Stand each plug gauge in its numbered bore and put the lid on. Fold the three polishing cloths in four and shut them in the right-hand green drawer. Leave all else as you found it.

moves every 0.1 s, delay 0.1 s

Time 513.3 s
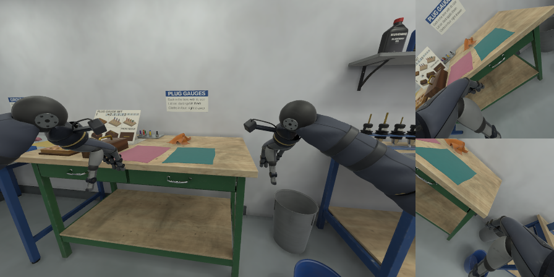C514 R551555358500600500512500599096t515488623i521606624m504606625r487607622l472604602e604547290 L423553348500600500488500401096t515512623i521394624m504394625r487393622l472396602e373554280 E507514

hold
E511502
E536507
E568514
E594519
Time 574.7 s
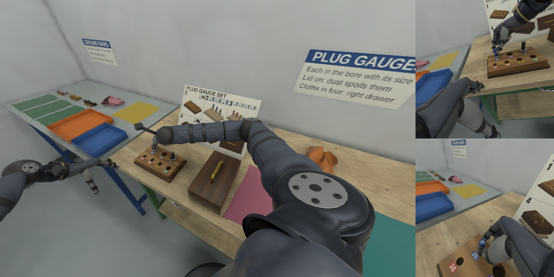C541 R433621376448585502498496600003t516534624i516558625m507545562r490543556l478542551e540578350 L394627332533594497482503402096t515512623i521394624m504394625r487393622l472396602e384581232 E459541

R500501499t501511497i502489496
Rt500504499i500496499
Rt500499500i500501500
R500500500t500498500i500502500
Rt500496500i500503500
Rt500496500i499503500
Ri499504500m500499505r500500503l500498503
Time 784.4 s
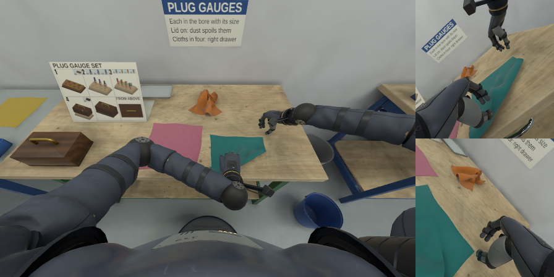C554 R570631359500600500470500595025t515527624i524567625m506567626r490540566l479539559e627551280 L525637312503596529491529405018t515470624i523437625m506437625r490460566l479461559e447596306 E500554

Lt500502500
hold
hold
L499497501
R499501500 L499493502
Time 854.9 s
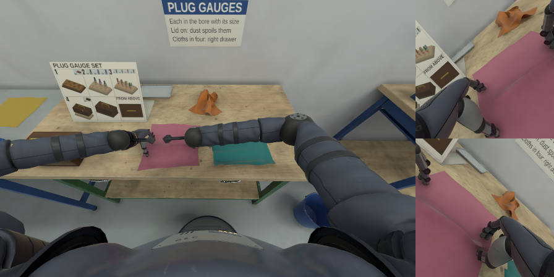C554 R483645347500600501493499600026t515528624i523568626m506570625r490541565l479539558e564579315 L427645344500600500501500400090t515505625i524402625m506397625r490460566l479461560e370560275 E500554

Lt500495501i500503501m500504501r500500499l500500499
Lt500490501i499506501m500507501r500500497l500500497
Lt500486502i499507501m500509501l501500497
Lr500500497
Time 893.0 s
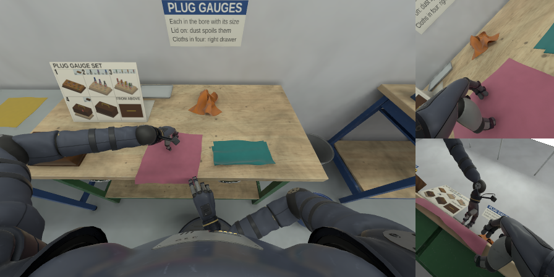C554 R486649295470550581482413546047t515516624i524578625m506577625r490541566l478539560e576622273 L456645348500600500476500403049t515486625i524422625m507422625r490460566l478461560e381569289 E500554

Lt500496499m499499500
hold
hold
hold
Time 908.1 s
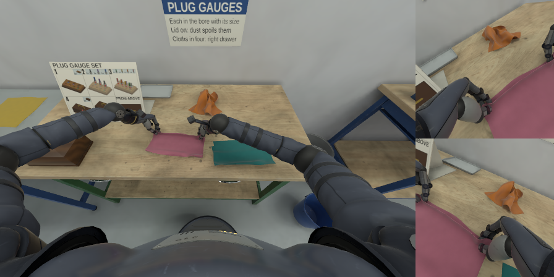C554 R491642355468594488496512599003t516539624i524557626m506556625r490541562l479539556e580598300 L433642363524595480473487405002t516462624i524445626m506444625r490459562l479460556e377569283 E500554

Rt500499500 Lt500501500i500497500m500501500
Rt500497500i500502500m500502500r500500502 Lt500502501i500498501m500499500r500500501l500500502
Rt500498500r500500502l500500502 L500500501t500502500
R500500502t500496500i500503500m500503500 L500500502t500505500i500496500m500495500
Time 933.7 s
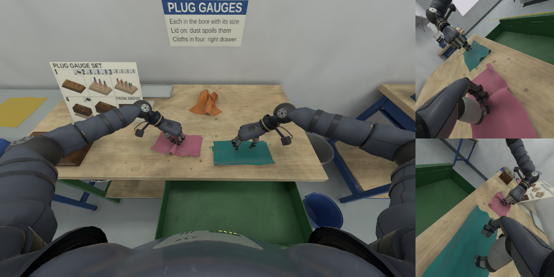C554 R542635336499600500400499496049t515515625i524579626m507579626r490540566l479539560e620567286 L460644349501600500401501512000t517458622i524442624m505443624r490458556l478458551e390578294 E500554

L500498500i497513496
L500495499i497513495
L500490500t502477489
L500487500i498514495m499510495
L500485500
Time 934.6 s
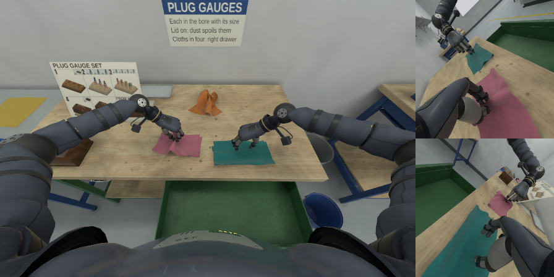C554 R542635336499600500400499496049t515515625i524579626m507579626r490540566l479539560e620567286 L460637348501600500401501512000t517459623i523443625m505445624r490457556l478458551e388575294 E500554

L500491500
L500495500t502475488
hold
hold
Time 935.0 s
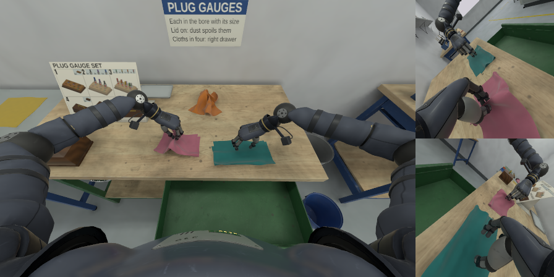C554 R542635336499600500400499496049t515515625i524579626m507579626r490540566l479539560e620567286 L460633348501600500401501512000t517458623i523443625m508445624r490457556l478458551e388574294 E500554

Li497515494
hold
L500499500
L500497499
L500493499
L500490500
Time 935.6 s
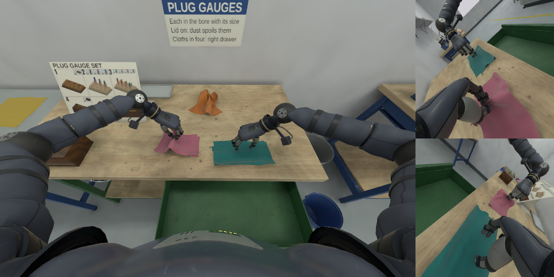C554 R542635336499600500400499496049t515515625i524579626m507579626r490540566l479539560e620567286 L460632348501600499401501512000t517458623i523443625m508445624r490457556l478458551e388573294 E500554

L500488500
L500487499
L500487499e497491500
L500487499
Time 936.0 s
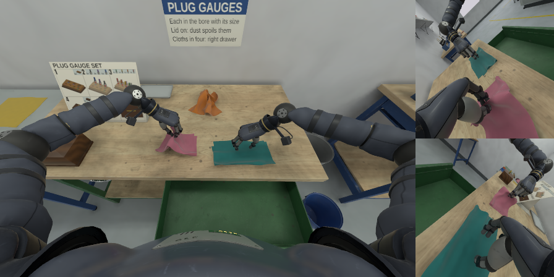C554 R542635336499600500400499496049t515515625i524579626m507579626r490540566l479539560e620567286 L460627348501600500401501512000t517458623i523443625m508445624r490457556l478458551e387572294 E500554

L500488499
L500490500
L500492500
hold
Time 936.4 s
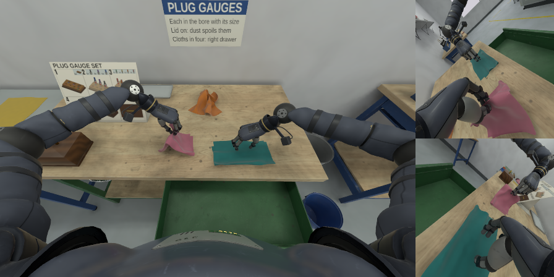C554 R542636336499600500400499496049t515515625i524579626m507579626r490540566l479539560e620567286 L460622348501600500401501512000t517458623i523443625m508445624r490457556l478458551e386569294 E500554

L500498500
hold
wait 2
L500497499
L500493498
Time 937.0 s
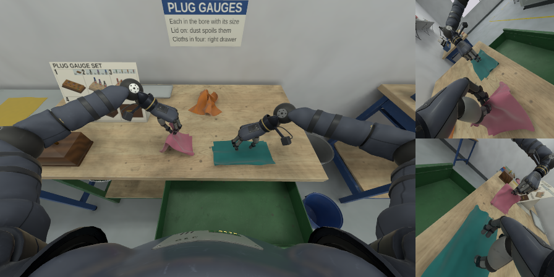C554 R542636336499600500400499496049t515515625i524579626m507579626r490540566l479539560e620567286 L460621348501600499401501512000t517458623i523443625m508445624r490457556l478458551e386568294 E500554

L500488497
L500484497
L500483497
L500483497
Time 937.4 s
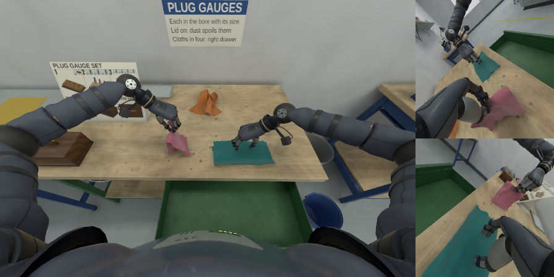C554 R542635336499600500400499496049t515515625i524579626m507579626r490540566l479539560e620567286 L460616347501600500401501512000t517458623i523443625m508445624r490457556l478458551e385567294 E500554

L500483497
L500483497
L500487497
L500491498
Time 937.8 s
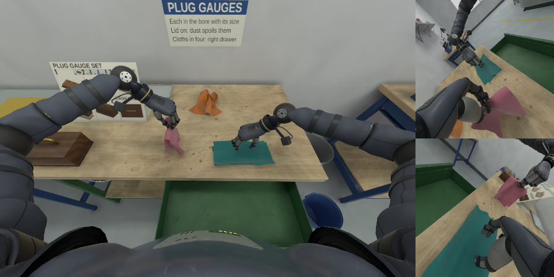C554 R542636336499600500400499496049t515515625i524579626m507579626r490540566l479539560e620567286 L460609346501600500401501512000t517458623i523443625m508445624r490457556l478458551e384564293 E500554

L500495499
hold
hold
hold
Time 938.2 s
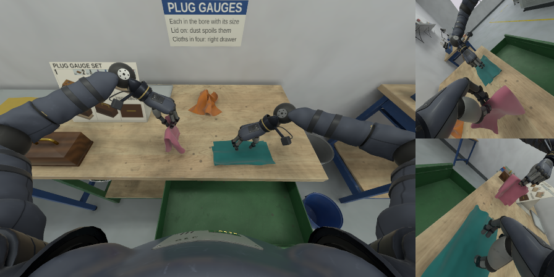C554 R542636336499600500400499496049t515515625i524579626m507579626r490540566l479539560e620567286 L460607345501600500401501512000t517458623i523443625m508445624r490457556l478458551e384563293 E500554

hold
hold
hold
hold
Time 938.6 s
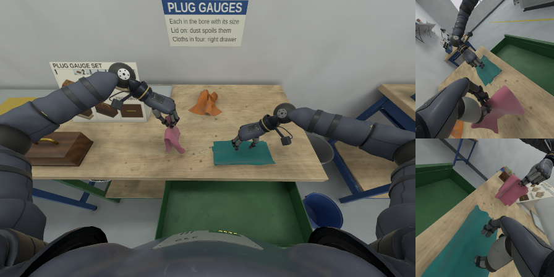C554 R542635336499600500400499496049t515515625i524579626m507579626r490540566l479539560e620567286 L460607345501600500401501512000t517458623i523443625m508445624r490457556l478458551e384563293 E500554

hold
hold
hold
hold
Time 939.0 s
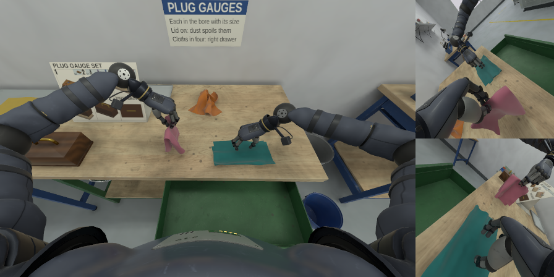C554 R542635336499600500400499496049t515515625i524579626m507579626r490540566l479539560e620567286 L460607345501600500401501512000t517458623i523443625m508445624r490457556l478458551e384563293 E500554

hold
hold
hold
hold
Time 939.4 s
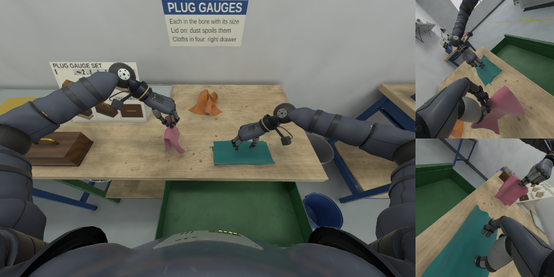C554 R542635336499600500400499496049t515515625i524579626m507579626r490540566l479539560e620567286 L460607345501600500401501512000t517458623i523443625m508445624r490457556l478458551e384563293 E500554

hold
hold
hold
hold
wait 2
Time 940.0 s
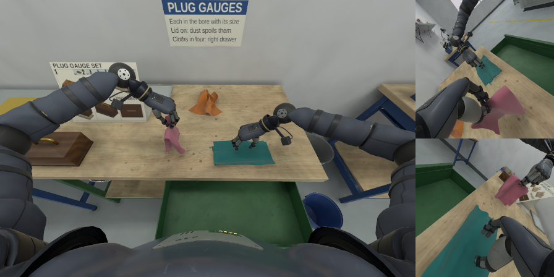C554 R542635336499600500400499496049t515515625i524579626m507579626r490540566l479539560e620567286 L460607345501600500401501512000t517458623i523443625m508445624r490457556l478458551e384563293 E500554

hold
L500500496
L500500491
L500500483500501500500e492497492
L501500475500503499500e489497488
L501500468500503499500e487497485
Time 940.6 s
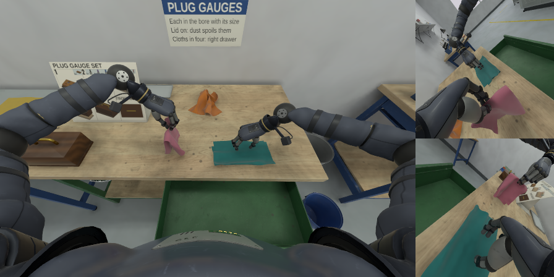C554 R542635336499600500400499496049t515515625i524579626m507579626r490540566l479539560e620567286 L460607341501600499401501512000t517458623i523443625m508445624r490457556l478458551e382563291 E500554

L501501464500503499500
L501501462499504499500
L502501461499504499500
L502501461499504499500
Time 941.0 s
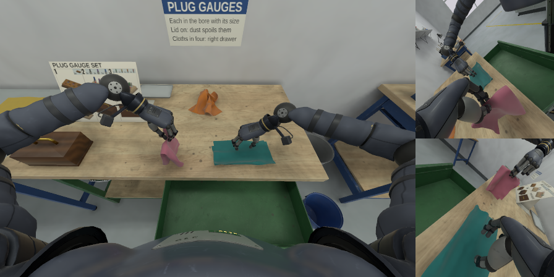C554 R542635336499600500400499496049t515515625i524579626m507579626r490540566l479539560e620567286 L461607327503600499402503517000t517458623i523443625m508445624r490457556l478458551e376562284 E500554

L501501461500504499500
L501501461500504499500
L501501461499503499500
L501501462499503499500
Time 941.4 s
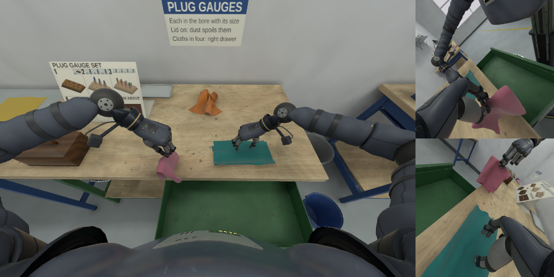C554 R542635336499600500400499496049t515515625i524579626m507579626r490540566l479539560e620567286 L461608310504600499403504523000t517458623i523443625m508445624r490457556l478458551e371562276 E500554

L501502462499504499500e491495482
L502506464499504499500e493495485
L503510467499504499500
L503516475500502502500
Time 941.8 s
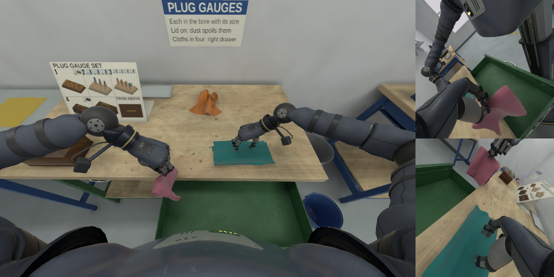C554 R542635336499600500400499496049t515515625i524579626m507579626r490540566l479539560e620567286 L462610294505600498404505528000t517458623i523443625m508445624r490457556l478458551e368560269 E500554

L504520482501500505500
L505524489502499505500
L505525493502499505500
L504526494502499505500
